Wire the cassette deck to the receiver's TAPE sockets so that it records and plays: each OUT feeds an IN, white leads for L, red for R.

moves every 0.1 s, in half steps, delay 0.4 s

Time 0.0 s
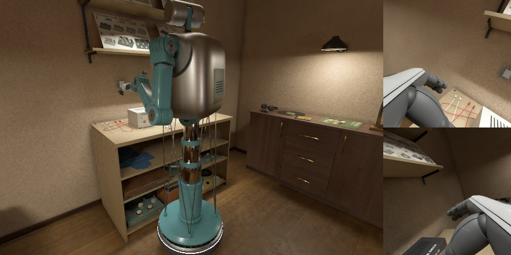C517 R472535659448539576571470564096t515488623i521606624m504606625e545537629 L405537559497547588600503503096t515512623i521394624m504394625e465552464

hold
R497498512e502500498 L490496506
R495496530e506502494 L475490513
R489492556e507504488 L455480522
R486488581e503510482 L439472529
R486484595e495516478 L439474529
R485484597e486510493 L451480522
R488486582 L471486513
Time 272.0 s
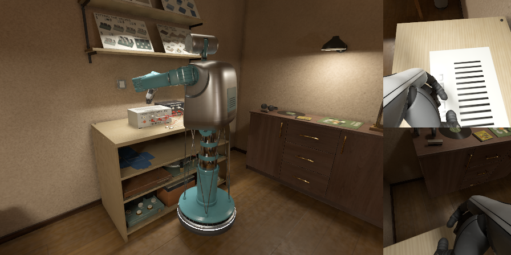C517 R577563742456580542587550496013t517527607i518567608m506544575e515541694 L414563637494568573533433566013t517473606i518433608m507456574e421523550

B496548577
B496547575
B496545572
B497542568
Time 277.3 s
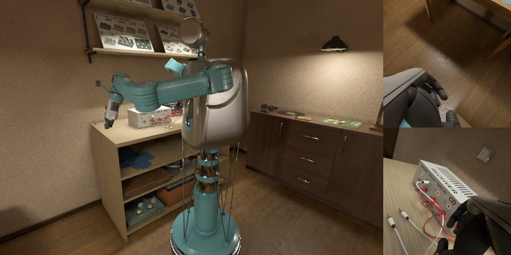C517 R479585641476594476409488541014t517527607i518567608m506544575e466496630 L397563473446568548479433571013t517473606i518433608m507456574e462523414

R487508479472516507500
R489504485480510505500
R492504490490506504500
hold
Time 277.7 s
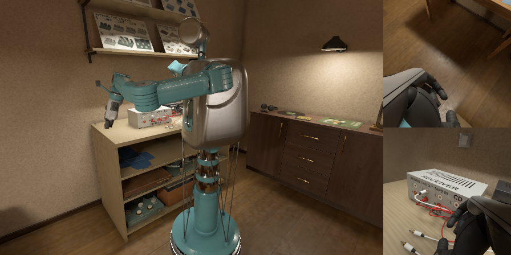C517 R474587633462580454420496560014t517527607i518567608m506544575e470499632 L397563473446568548479433571013t517473606i518433608m507456574e462523414

hold
R500500502500500500500
hold
R500500500
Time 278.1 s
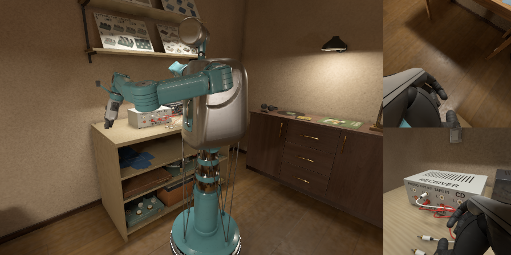C517 R472588630457574449424500565014t517527607i518567608m506544575e471500632 L397563473446568548479433571013t517473606i518433608m507456574e462523414

R492504490
R481508477500502500500
R470514465
R464520456498502500500
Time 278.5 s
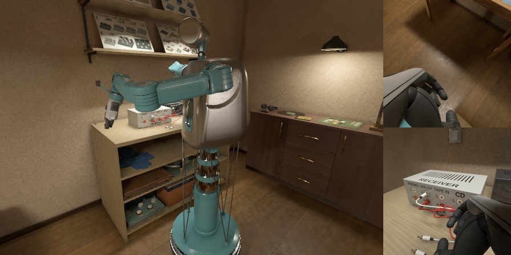C517 R472588630457574449424500565014t517527607i518567608m506544575e471500632 L397563473446568548479433571013t517473606i518433608m507456574e462523414

R462526454498502500500
R464534456500502500500e500514502
R473546469500502498500e504530504
R485558481500502498500e516542509
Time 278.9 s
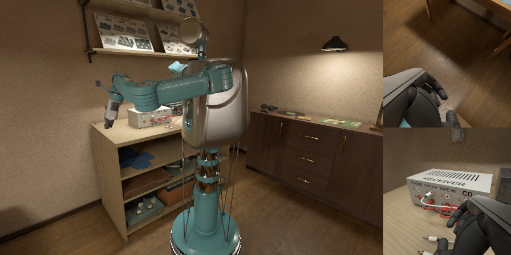C517 R466591623456574449425500566014t517527607i518567608m506544575e470499632 L397563473446568548479433571013t517473606i518433608m507456574e462523414

R492560492
R498558498
R500546500
R500532500
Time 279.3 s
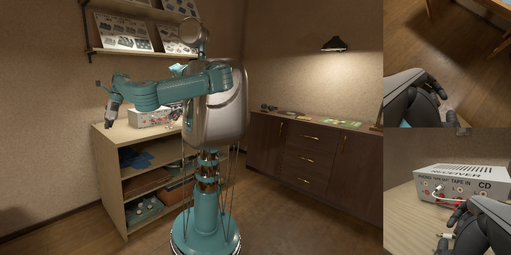C517 R460599617456574450425501567014t517527607i518567608m506544575e470503633 L397563473446569548479433571013t517473606i518433608m507456574e462523414

R500524500
R500522500
R500520500
R502518500
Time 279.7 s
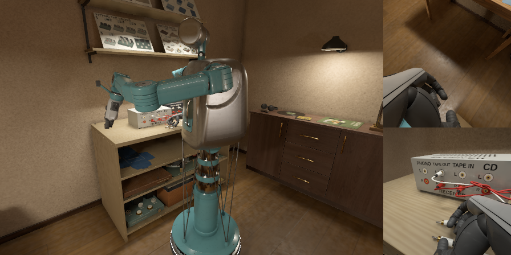C517 R460610616455574450426501567014t517527607i518567608m506544575e476512635 L397563473446568548479433571013t517473606i518433608m507456574e462523414

hold
R500504500
Rt500502500i500498500
Rt500505500i500495500
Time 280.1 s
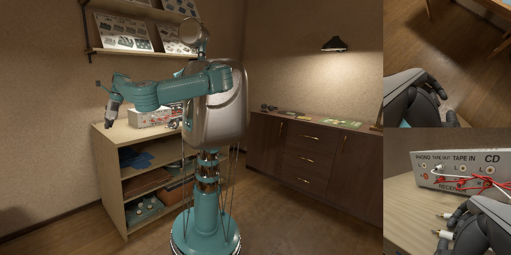C517 R460615616455574450426501567013t517527607i518567608m506544575e478516635 L397563473446568548479433571013t517473606i518433608m507456574e462523414

hold
Ri500495500
Ri501495500
Rt500497500i501495500
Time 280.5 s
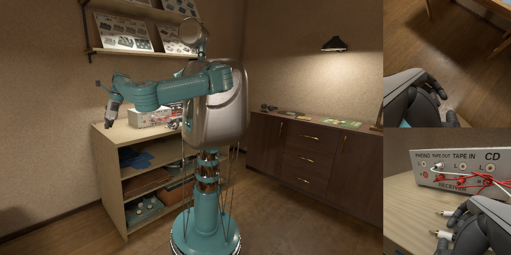C517 R460615616456574450426500567011t517528607i518565608m506544575e478517635 L397563473446568548479433571013t517473606i518433608m507456574e462523414

Ri501495500
R500502500i500495500
Ri500495500
Ri500495500
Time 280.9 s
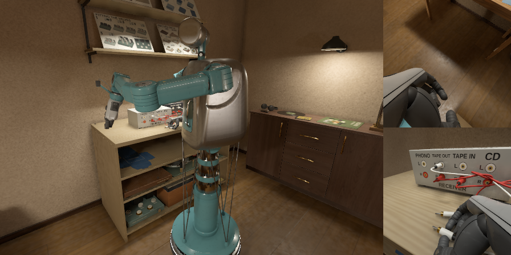C517 R460616616456574450426501567005t518531607i518559608m506544575e478517635 L397563473446568548479433571013t517473606i518433608m507456574e462523414

Rt499502499i500499499
Rt500509497i501494496m500500498
Rt501515494i502490492m500500497
Rt501514494i503488492
